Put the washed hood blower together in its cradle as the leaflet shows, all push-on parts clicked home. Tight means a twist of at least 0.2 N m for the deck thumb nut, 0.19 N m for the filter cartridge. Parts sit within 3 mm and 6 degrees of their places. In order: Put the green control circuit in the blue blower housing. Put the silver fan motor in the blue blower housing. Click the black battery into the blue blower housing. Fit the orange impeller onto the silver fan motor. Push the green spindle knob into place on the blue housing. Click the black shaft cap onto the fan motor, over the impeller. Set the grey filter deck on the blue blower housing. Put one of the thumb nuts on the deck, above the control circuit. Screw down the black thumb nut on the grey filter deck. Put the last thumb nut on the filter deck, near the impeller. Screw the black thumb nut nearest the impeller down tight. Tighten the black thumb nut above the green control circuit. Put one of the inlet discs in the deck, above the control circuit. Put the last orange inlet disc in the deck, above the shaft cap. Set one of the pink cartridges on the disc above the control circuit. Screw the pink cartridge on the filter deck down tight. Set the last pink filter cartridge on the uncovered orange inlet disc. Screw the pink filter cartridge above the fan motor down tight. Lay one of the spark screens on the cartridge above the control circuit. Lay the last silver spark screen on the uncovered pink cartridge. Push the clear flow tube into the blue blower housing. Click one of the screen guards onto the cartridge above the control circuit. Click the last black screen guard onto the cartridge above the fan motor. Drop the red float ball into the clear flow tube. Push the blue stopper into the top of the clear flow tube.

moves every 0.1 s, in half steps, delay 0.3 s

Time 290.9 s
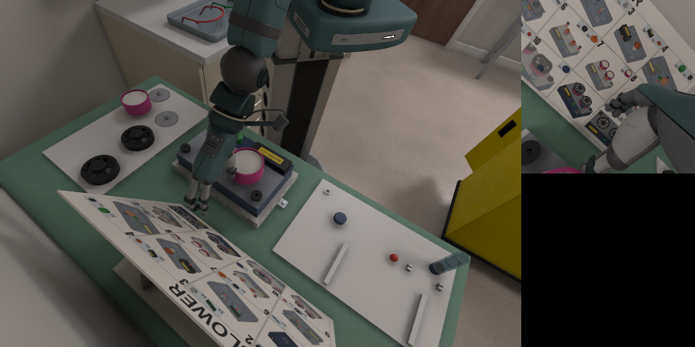C555 R485606316500600500443500418083t514501625i524598626m506599626e525479380

R540502556t503491499
R553502540500496500500t504492499
R537500521t506495499
Rt507498500
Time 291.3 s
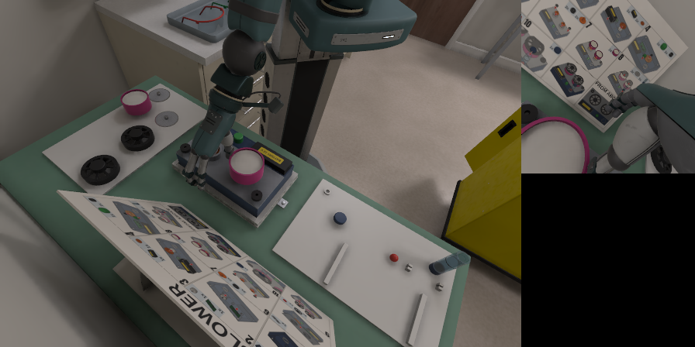C555 R486607331500600500439500421087t510496625i524598626m506599626e524475386

Rt505500500
Rt505502500
R506500500500498500500t504503500
R532500493500492500500t504504500
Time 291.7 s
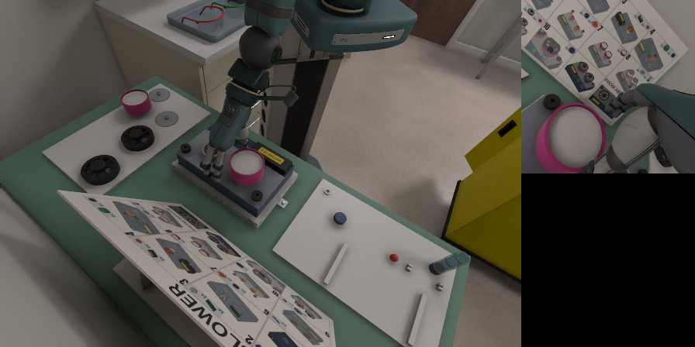C555 R491607334500600500440500420093t514491624i524598626m506599626e526473387

R557500482500488500500
R561500462500484500500t504504501
R552500446500484500500t503505501
R531500433500486500500
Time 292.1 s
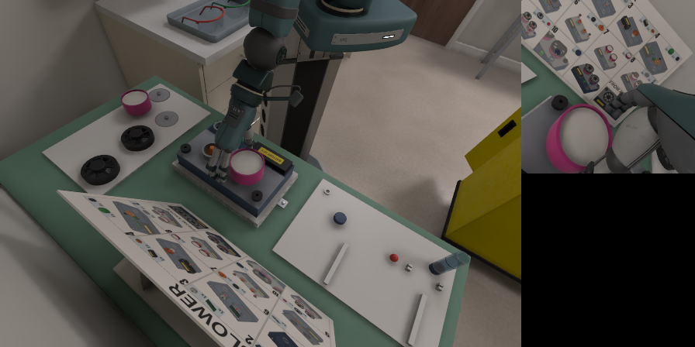C555 R495607333500600500443500418092t515492623i524598626m506599626e527473386

R511500428500490500500t500506502
R485500431t497506502
R462500443498502500500
R443500462498508500500t493505501
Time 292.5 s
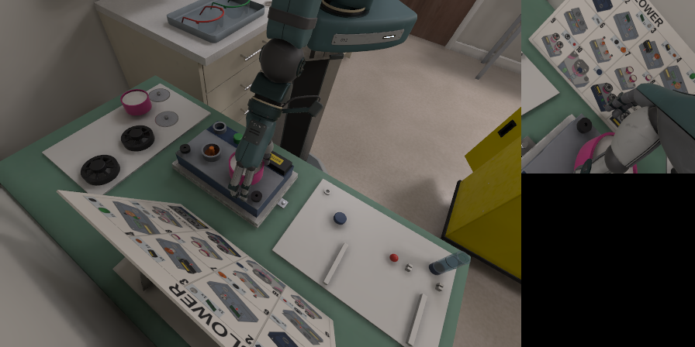C555 R504607322500600500453500412091t521493623i524598626m506599626e532474382

R433500483500512500500t491503500
R432500511500514500500t491501500
R437500534500514500500t492498499
R450500552500514502500t497496499
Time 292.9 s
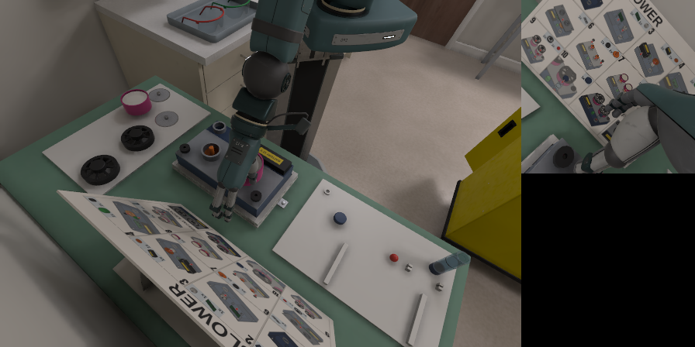C555 R495607311500600500450500413084t521499626i524598626m506599626e529478378

R468500565500512502500t498494499
R491500570500510500500t500492499
R515500569t502492498
R538500555500500500500t504493498
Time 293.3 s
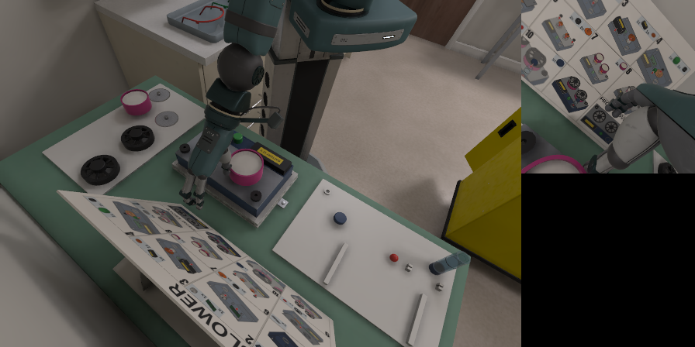C555 R482607321500600500440500420082t512501625i524598626m506599626e523478383

R557500538500494500500t505494498
R568500513500488500500t506495499
R570502495502484500500t507498500
R550502496504480506500t507501501
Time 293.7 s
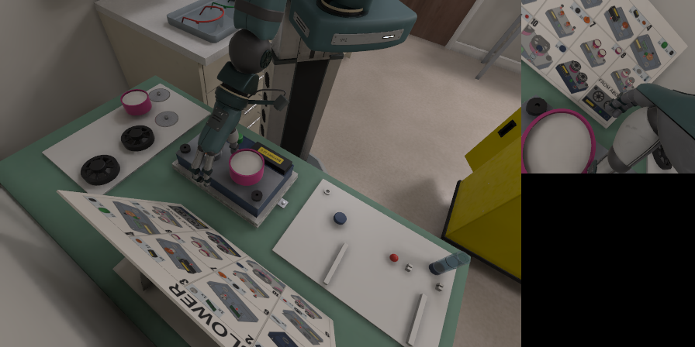C555 R489607333500600499440500420090t510494623i524598626m506599626e525474386

R528504505508476512500t505502501
R514502507509474514500t500503501
R508502500507474516500t498503501
R506500498507474518500t497503501
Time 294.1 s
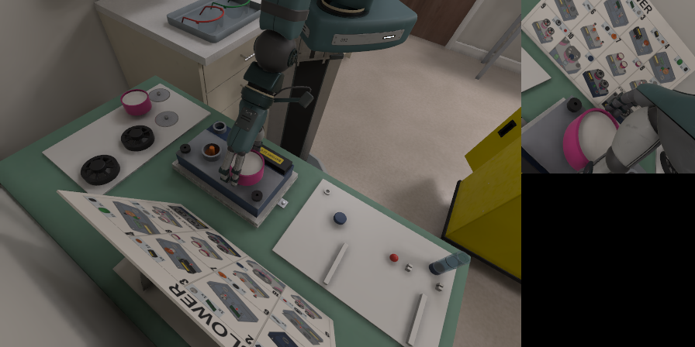C555 R500607333496600501450499413092t517492623i524598626m506599626e529472385

R504500498507474516500
R502500498504484510500t499501500
hold
hold
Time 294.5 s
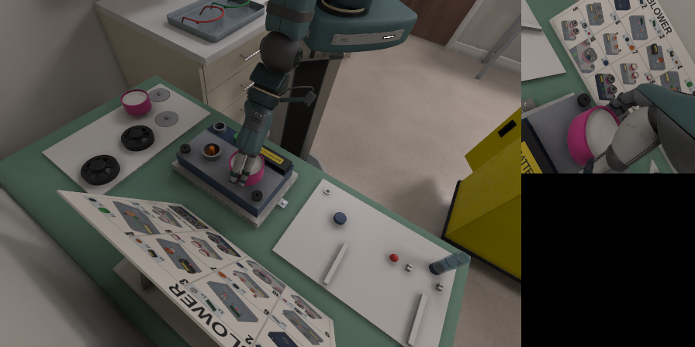C555 R501607333482598506471500404089t515495625i524598626m506599626e531472385

hold
Rt500505500i500497500m500495500
hold
Rt500505500i500497500
Rt500505500i500497500m500495500
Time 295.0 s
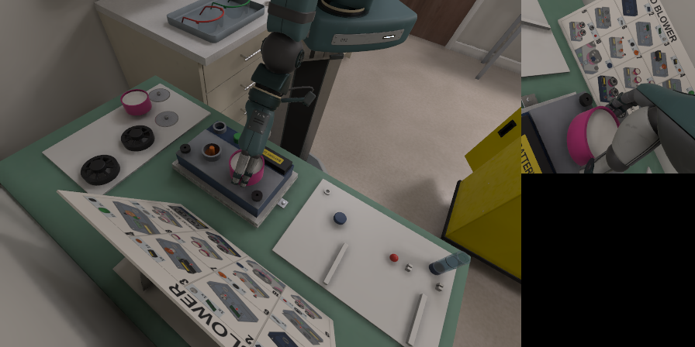C555 R501608333480598505473500404086t515496624i524598626m506598626e531472384

Rt499500500m500495500
Rt500499500i500497500m500495500
R500500500i500497500m500501500
Rm500501500
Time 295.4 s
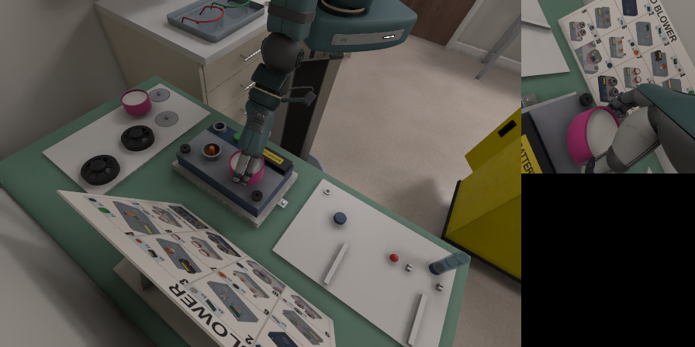C555 R501608333480598505473500404077t515501624i524594626m506592625e531472384

Ri500497500
Rt500505501i500501500m500497500
Rt500511501i500497500m500494499
Rt500517500i499494500m500491499
Ri499492500
Rt501516500m500491499
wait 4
R500500500498506496500
R500500502496516488500
R498500502495524484500
